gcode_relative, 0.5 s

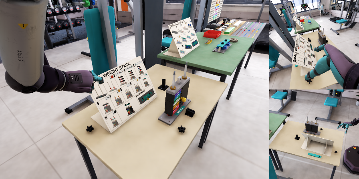R 545 -110 340, 70 13 -71, 18 -98 0, 96, tips 15 -12 123, 23 104 125, 6 106 125, -10 40 66, -21 39 60. Base. Camera 16 -247 640, 83 -9 -56, -14 -99 -5

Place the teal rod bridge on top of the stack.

G91 G1 X-0.2 Y0.6 Z0.2
M100 (base) 63.2 84.0 -3.8
